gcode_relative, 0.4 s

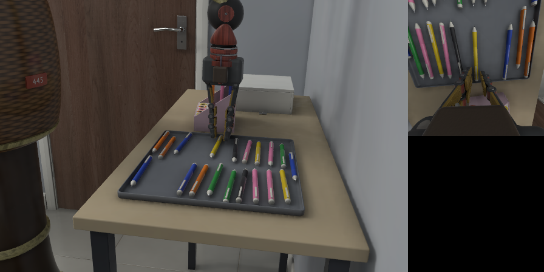R 581 204 34, 0 -1 -100, -98 -19 0, 21. Base. Camera 893 -656 347, -36 87 -34, 92 39 2

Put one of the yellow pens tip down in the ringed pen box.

G91 G1 X0.2 Y-0.3 Z-7.9
